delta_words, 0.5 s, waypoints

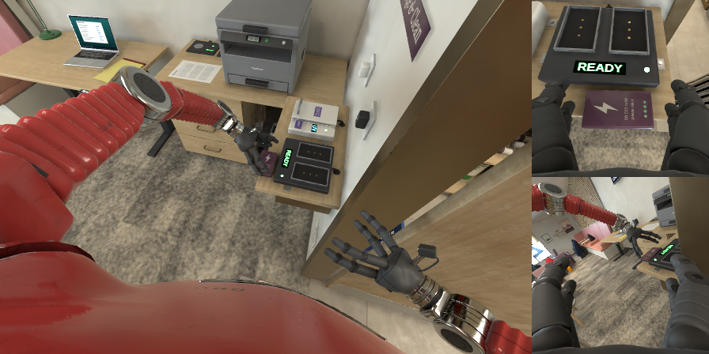R 192 483 171, -68 7 73, 69 41 60, 126, tips 18 -74 147, 18 74 147, -18 74 147, -18 -74 147. L 9 640 526, 70 69 -18, -24 0 -97, 126, tips 18 74 147, 18 -74 147, -18 -74 147, -18 74 147. Camera 698, 0 83 56, 100 0 0

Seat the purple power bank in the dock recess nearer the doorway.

R right 0 L right 1 down 28 away 4 tipaway 0 close 15t500488500i500512500m500512500r500488500
